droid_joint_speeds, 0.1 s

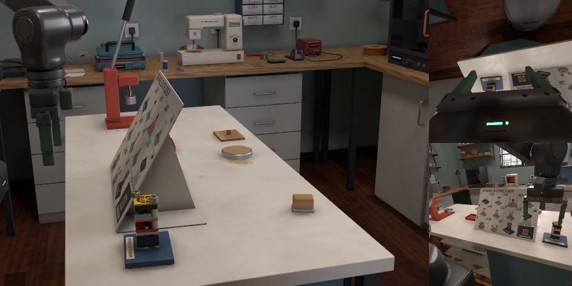R joints 40 26 91 0 63 -40, 360 -333 201, 0 0 -100, 0 100 0, 110. Torso joints 444. Base. Camera 511 -1386 519, 14 95 -29, 99 -15 -2

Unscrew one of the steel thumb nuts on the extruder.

[0.00, 0.00, 0.00, 0.00, 0.00, 0.00, 0.00, 0.000, 0.024, 0.089, 0.00]
